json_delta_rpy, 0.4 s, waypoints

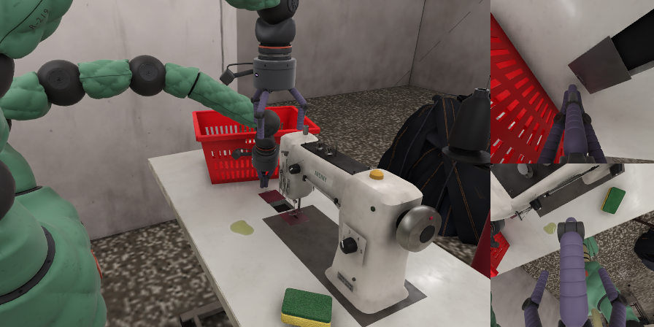R 553 -181 1088, 0 0 -100, 0 -100 0, 102. L 731 91 787, 15 25 -96, -28 -92 -28, 2. Camera 137 -730 1329, 49 77 -42, 84 -54 0

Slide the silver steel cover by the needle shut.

{"right": {"position": {"x": 0.1, "y": 0.1, "z": 0.0}}, "left": {"position": {"x": 2.1, "y": 1.2, "z": -0.7}, "rotation": {"roll": 0.0, "pitch": -0.1, "yaw": 0.0}, "grip": 0.00}}
